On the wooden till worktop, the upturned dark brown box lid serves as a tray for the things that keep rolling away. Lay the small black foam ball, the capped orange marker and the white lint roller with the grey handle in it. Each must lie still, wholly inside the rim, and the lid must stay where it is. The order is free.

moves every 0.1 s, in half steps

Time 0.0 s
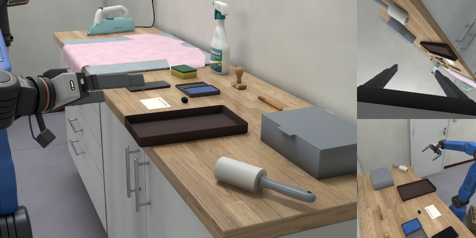C520 R468577511571515569432544559128

R498496502500500500491
R514502501496500498500
R538512497488500497483
R550520493478500496500
R548520494469500495487
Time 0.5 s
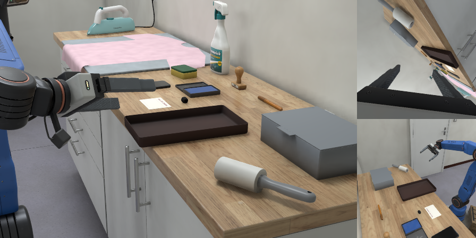C520 R476581510571521568433552553104

R544516494463500493500
R542516494461498494494
R539516492461498496500
R537516493463498495493
R537516493463496495500
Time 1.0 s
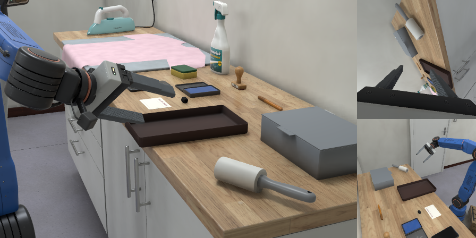C520 R487586507570540559435570530092

R537518493461496496494
R537516493461494496500
R538514495464494497494
R537514493464494497500
R535514493462492498500
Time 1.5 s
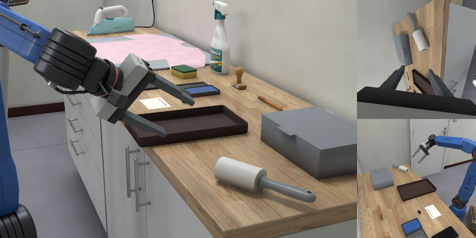C520 R498591504568557546436577499080

R535514493462492499500
R535514493464492499500
R535514493464490501500
R535514491464490501500
R533514491464490503500
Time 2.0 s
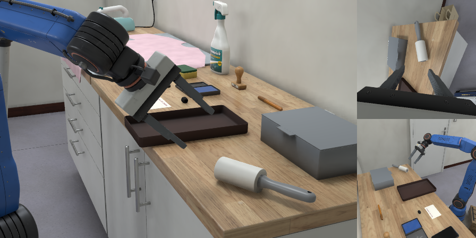C520 R508596501563571531437570467080

R531512491464490503500
R531512491462488505500
R531512491465488507500
R531512491465488507500
R529512491465488509500
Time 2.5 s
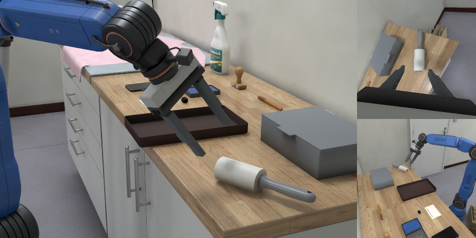C520 R516601498556582512439550439080

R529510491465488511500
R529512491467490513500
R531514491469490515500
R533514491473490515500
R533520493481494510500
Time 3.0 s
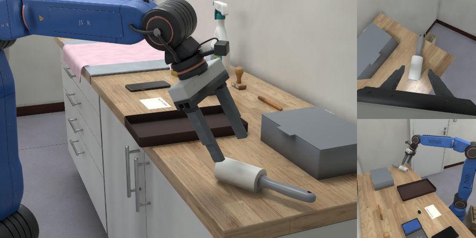C520 R525605495544590493441523423080

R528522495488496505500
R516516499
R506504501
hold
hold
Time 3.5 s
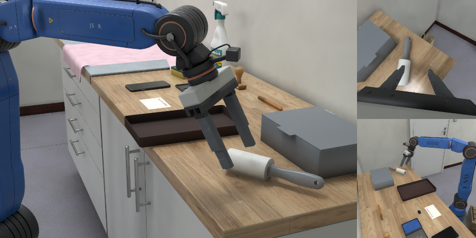C520 R529609494543590490442519421080

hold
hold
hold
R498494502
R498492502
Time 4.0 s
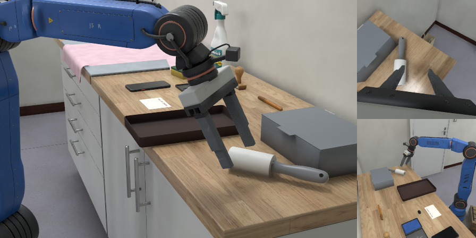C520 R529608495543590490442519421080

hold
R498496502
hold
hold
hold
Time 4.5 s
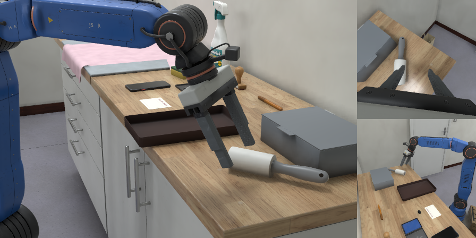C520 R528608495543590490441519421080

R510498521496498502500
R522502540492494503500
R531506557484490505500
R538510565480486506500
R541526554480484506500
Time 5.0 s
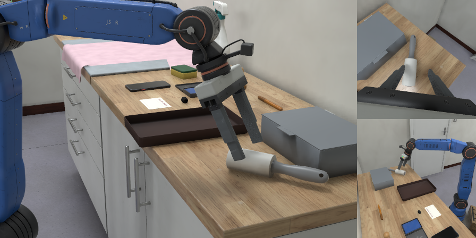C520 R536611507540590483448507415080

R539542535483486508500
R531546513490490505500
R520540498496496500491
R511528491
R508518495500500500500
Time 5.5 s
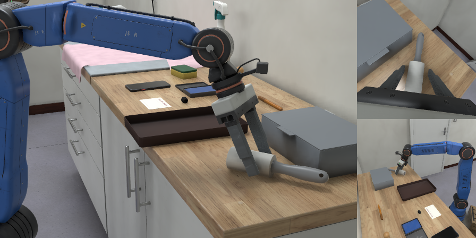C520 R543622508538590479453499412078

R504508498
hold
R498496502
R498498502500500500484
hold
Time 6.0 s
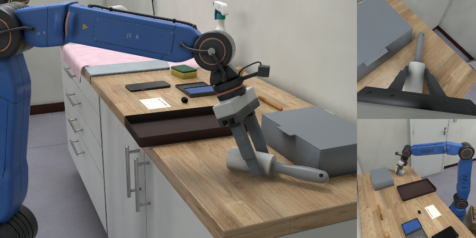C520 R543623508538590479453499412055

R500496502500500500460
R500496502500500500460
R498496502500500500490
R498496500500500500490
R498492500500500500490
R498476502
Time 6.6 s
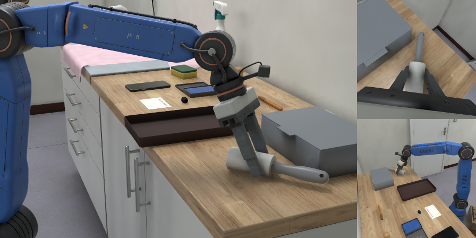C520 R544623508538590479453499412051

R498458502
R500448502
R500446500
R500452502
R498466502
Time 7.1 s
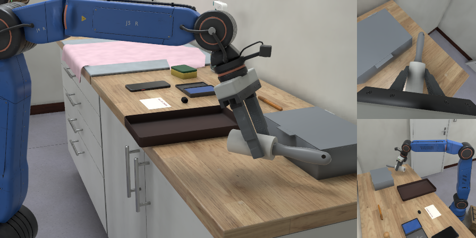C520 R544611508538590479453500412051

R498482502
hold
hold
R482488522500498498500
R464480543500494498500
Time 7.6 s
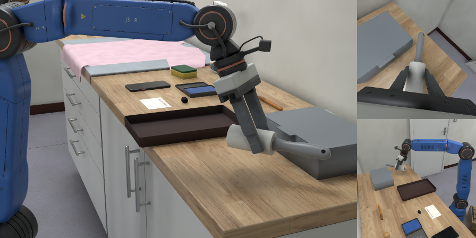C520 R542609510538590479453500412051

R448472565500488500500
R439474578500480502500
R431476585500476500500
R432480587502474500500
R432486587502474502500
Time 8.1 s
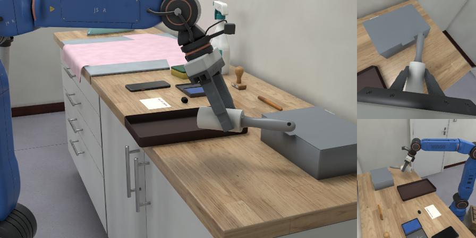C520 R526604530542589486470499405051

R432492587502474502500
R430494587502474502500
R430496587500474502500
R430496589500474500500
R430498589502474500500
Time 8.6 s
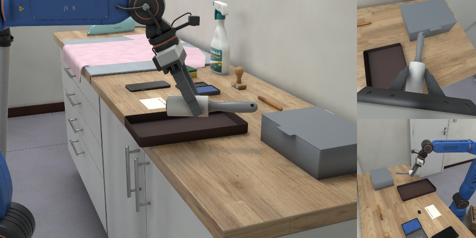C520 R508603553544590495493498400051

R429508585502476502500
R435522578502480502500
R451546559502486502500
R469564537
R486560519
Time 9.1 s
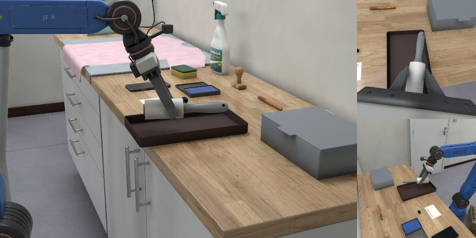C520 R494613570544590503508499400051

R493544507
R498530502
R500520502500500500513
R498510502
hold
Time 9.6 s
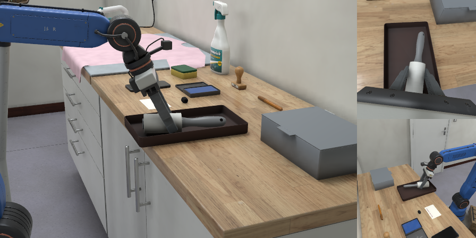C520 R493622571544590503508500400051

hold
hold
hold
hold
hold
R496470502
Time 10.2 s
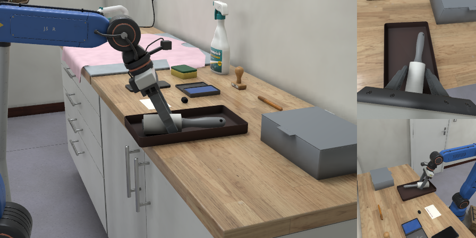C520 R493622571544590503508500400064

R493444509500498500494
R493430533500496500500
R496432563500494500487
R500450588498490500500
R503474602500488502480
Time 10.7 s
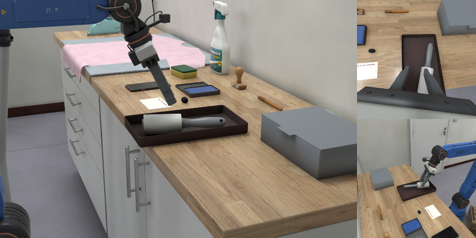C520 R493606586543590505514499401043

R506490608500488502500
R508496610500488502500
R508498610502486500500
R506502610502486500500
R506506610502486502500
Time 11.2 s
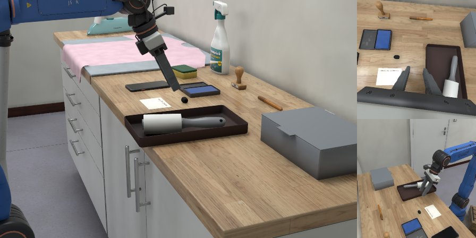C520 R495606615542590509525498403044

R508514608502486502500
R509520596502490502500
R507524580502492500500
R507522558
R505518538
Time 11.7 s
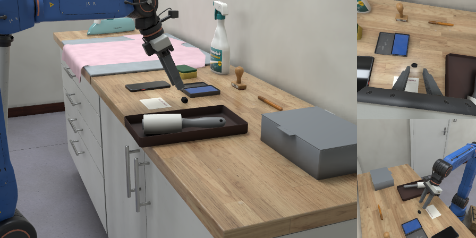C520 R498612636540591512531499405044

R502510518
R499502506
hold
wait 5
R500498500
hold
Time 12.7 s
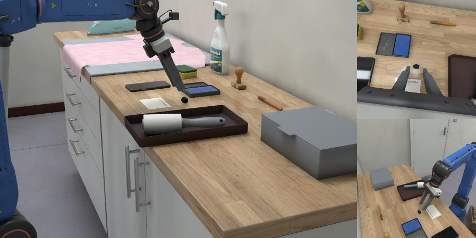C520 R498613637540591513532500405044

hold
R498496500
R498500500500498500500
R504516502500494500500
R512532505500490500500
R515540507500492500500
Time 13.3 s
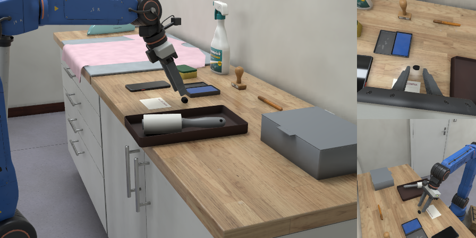C520 R500618638539591515536500407044

R515538507500496500495
R511528505
R508520503
R504508504
hold
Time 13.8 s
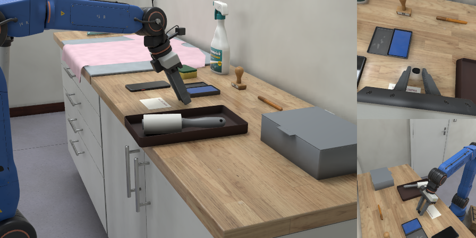C520 R503625639539591515537500407039

hold
R498498500500500500489
hold
R498498500500500500489
hold
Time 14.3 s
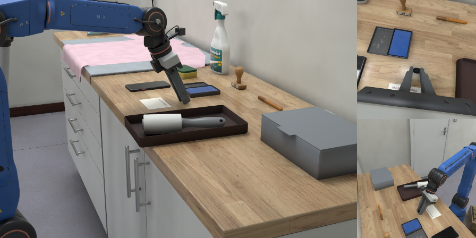C520 R503625639539591516537500407021

R498494500
R498478500
R498458500
R498448500
R498448502
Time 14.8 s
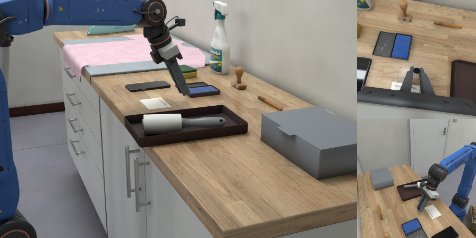C520 R502617639539591516537500407020

R498456502
R498466500
R500482500
hold
hold
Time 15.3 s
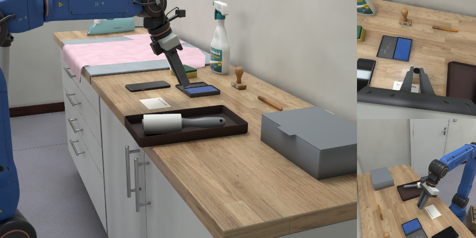C520 R503611639539591516537500407020

hold
R510484477500504500495
R525474447500510500500
R537470422500518500500
R546472407500526498500
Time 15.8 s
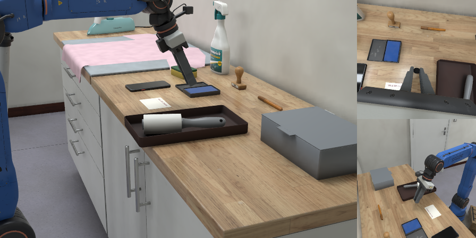C520 R509607626540591512528501404019

R549478399498532498500
R551490397498532498500
R549502399498532498505
R545516403498530498500
R535542424498520498500
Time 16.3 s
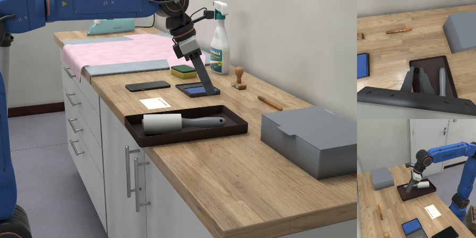C520 R522608600542591501501501400018

R523564450498510500500
R510564475498506500505
R501550492
R498532500
R498522500500500500519
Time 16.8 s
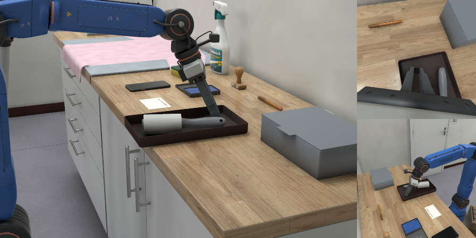C520 R524623595542591499498500400018

R498510500
hold
hold
hold
hold
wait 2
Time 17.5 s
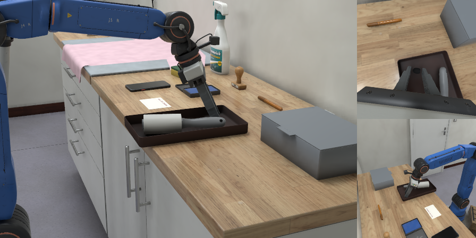C520 R524624595542591499498500400037

R496470502
R497442506
R508426519500510498500
R523430534502522498500
R534450541502530498500
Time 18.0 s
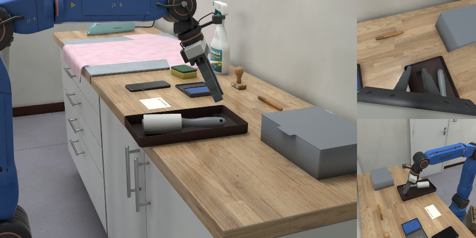C520 R527609600543590495487501401037

R538472543504534498500
R542484544504536498500
R542490546504536496500
R544496546504536496500
R544498544504536496500
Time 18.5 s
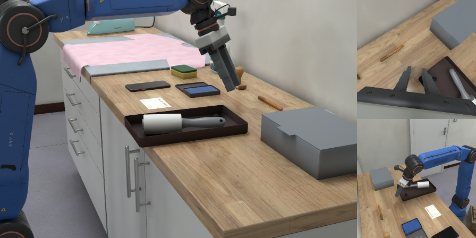C520 R539606611541590484454505411037

R544500546506536495500
R542498544506536495500
R542498544503536494500
R542500544503536494500
R542504544503536494500
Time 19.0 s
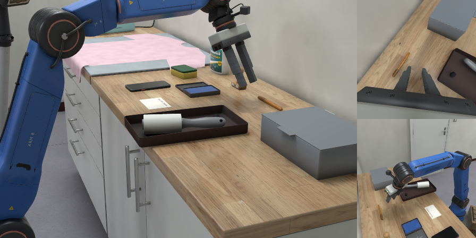C520 R552607624538589474427511433037

R544506542503534494500
R544512542503530494500
R542514540504524496500
R535516533502514496500
R524514522502506498500
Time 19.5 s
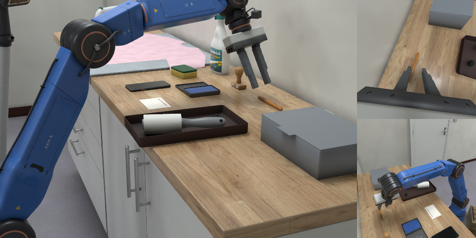C520 R563611634535588468415516451037

R511504511
R502498502
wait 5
R498494498
hold
hold
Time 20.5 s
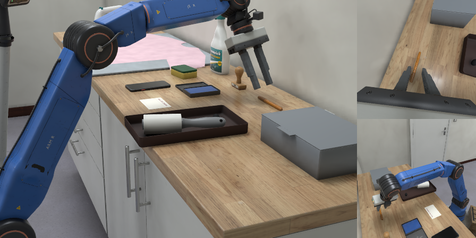C520 R564612635535589469414516451037

hold
R505512493
R513530489500498498500
R517538486
R515534487500498500491
R511526489
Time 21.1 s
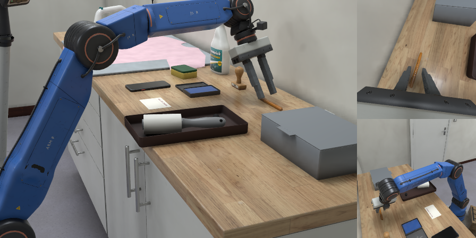C520 R568620632535588469415516450037

R507518491500500500480
R503508494
R500504496
R498498498
hold
